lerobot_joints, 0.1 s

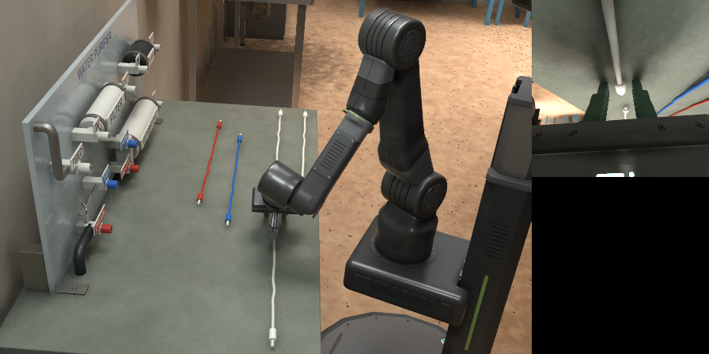R joints -64 29 112 -32 71 149, 337 189 16, 27 -59 -76, 91 42 0, 30. Torso joints 292. Base. Camera -177 1373 890, 36 -78 -52, -90 -44 5
{"j1.pos": -64.2, "j2.pos": 28.6, "j3.pos": 111.6, "j4.pos": -32.1, "j5.pos": 70.9, "j6.pos": 148.7, "grip.pos": 27, "t1.pos": 292.3, "forward.pos": 0.0, "left.pos": 0.0, "turn_left.pos": 0.0}

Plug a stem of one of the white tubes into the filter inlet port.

{"j1.pos": -64.1, "j2.pos": 28.7, "j3.pos": 111.6, "j4.pos": -32.2, "j5.pos": 70.8, "j6.pos": 148.7, "grip.pos": 0, "t1.pos": 292.3, "forward.pos": -0.1, "left.pos": -0.2, "turn_left.pos": 0.0}
